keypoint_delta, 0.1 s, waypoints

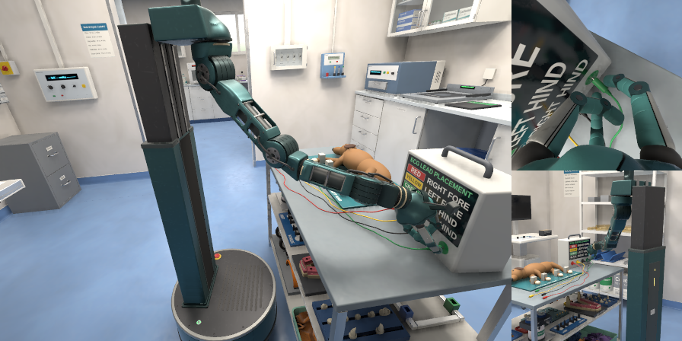R 454 457 484, 56 80 -21, -83 54 -15, 31, tips 0 29 105, 18 10 154, -19 11 154. Base. Camera 518, -2 42 91, 100 5 0

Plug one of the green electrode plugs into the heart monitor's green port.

R500500500496501498504497500t500500500i499500499m501499499 B501500500
